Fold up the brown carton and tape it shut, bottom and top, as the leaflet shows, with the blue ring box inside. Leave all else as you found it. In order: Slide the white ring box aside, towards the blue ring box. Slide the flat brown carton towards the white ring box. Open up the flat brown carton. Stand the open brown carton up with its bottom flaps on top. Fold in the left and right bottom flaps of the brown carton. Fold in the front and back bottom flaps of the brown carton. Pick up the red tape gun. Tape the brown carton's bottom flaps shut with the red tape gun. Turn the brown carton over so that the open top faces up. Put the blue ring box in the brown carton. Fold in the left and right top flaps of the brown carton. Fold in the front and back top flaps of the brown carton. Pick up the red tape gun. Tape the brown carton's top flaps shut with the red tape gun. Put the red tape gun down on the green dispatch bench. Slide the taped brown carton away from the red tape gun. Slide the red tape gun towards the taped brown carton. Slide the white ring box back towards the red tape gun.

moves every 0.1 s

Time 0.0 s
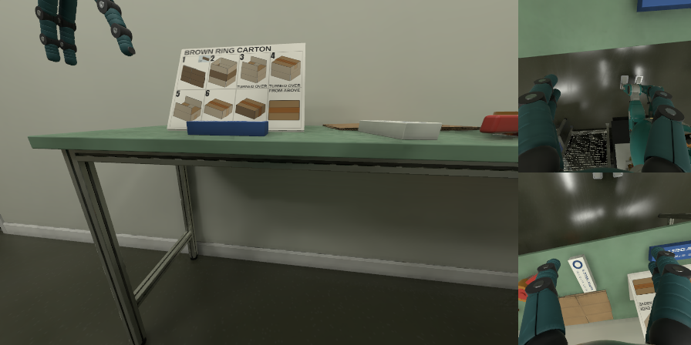C518 R542454320501600499404501527126t500425646i512574647m488574647e590428275 L432474331500600501596500472126t500575645i512426647m488426647e380450289 E516518

hold
B501499500
B502497501
B504493502
B506490503
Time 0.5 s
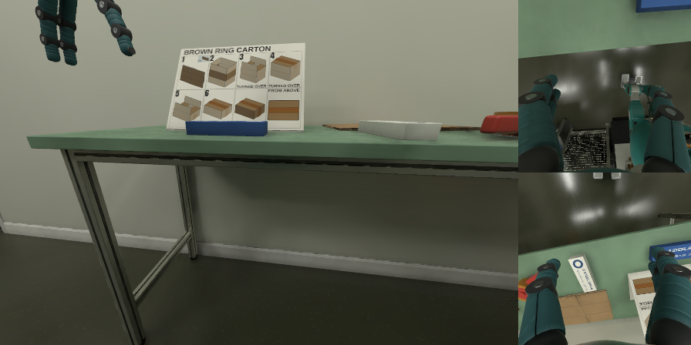C518 R542454320501600499404501527126t500425646i512574647m488574647e591428275 L432474331500600501596500472126t500575645i512426647m488426647e380450289 E516518

B509487503
B511484504
B513481505
B515478506
